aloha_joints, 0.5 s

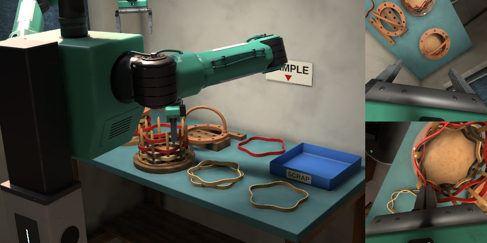R joints 92 20 -109 114 -96 73 -33, 451 -16 121, 0 -1 -100, 79 61 -1, 2. L joints 122 41 -108 80 113 -98 72, 648 296 444, 0 0 -100, -57 82 0, 110. Torso joints 676. Base. Camera -890 -1016 746, 77 55 -32, 57 -82 -4
[2.128, 0.723, -1.881, 1.405, 1.964, -1.705, 1.248, 1.00, 1.604, 0.347, -1.897, 1.984, -1.674, 1.280, -0.579, 0.02, 0.676, 0.000, 0.000, 0.000]

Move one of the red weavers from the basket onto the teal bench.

[2.127, 0.722, -1.881, 1.407, 1.964, -1.704, 1.250, 1.00, 1.727, 0.447, -1.816, 2.087, -1.536, 1.350, -0.518, 0.00, 0.677, 0.000, 0.000, 0.000]
